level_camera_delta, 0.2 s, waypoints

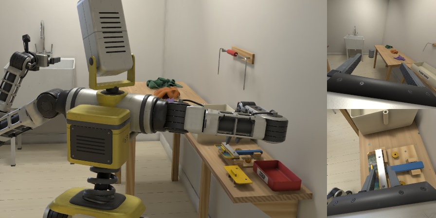R 311 584 1701, -11 80 59, 97 -3 23, 32. L -489 283 1801, 17 7 98, 98 6 -18, 110. Base. Camera 1495, 1 26 97, 100 -4 0

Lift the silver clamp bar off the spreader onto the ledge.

R498500496502503504500 L500500500 B500500500
